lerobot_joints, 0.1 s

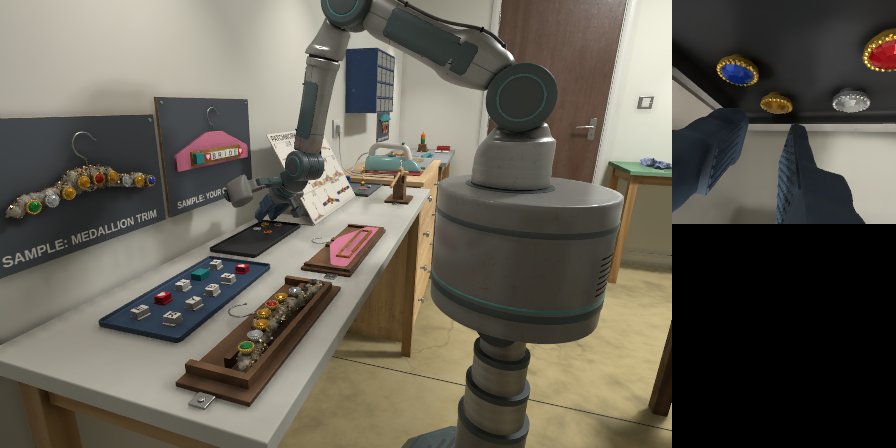R joints -18 55 112 24 -37 2, 671 148 39, 75 -1 -66, 11 99 11, 26. Torso joints 258. Base. Camera -224 865 350, 62 -73 -29, -76 -65 0
{"j1.pos": -18.4, "j2.pos": 55.3, "j3.pos": 112.2, "j4.pos": 24.2, "j5.pos": -37.4, "j6.pos": 1.6, "grip.pos": 29, "t1.pos": 257.6, "forward.pos": 0.0, "left.pos": 0.0, "turn_left.pos": 0.0}

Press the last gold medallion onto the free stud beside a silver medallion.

{"j1.pos": -17.8, "j2.pos": 56.5, "j3.pos": 111.9, "j4.pos": 20.9, "j5.pos": -37.9, "j6.pos": 5.5, "grip.pos": 29, "t1.pos": 257.6, "forward.pos": 0.0, "left.pos": 0.1, "turn_left.pos": 0.0}
